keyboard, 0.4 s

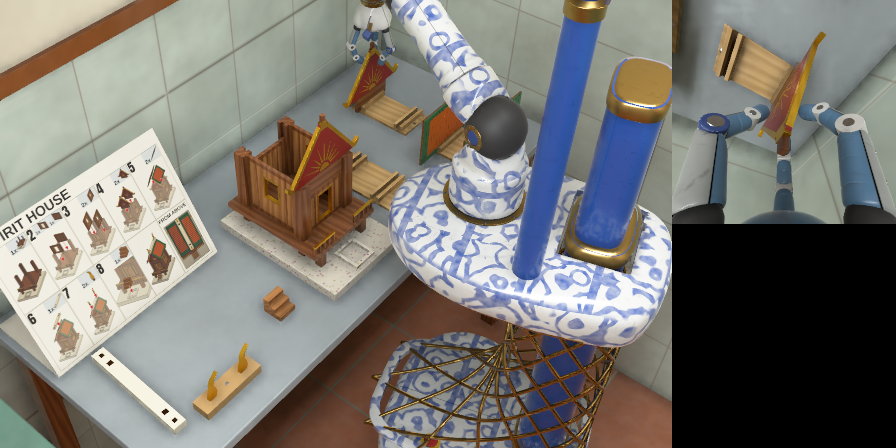R 87 1261 1826, 1 100 0, -77 1 64, 40, tips 0 -28 147, 24 14 147, -24 14 147. Base. Camera 1408, 0 71 70, 100 0 0

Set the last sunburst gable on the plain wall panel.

> f1 x8 thumb 0 8 2 index -6 -4 1 middle 6 -4 2
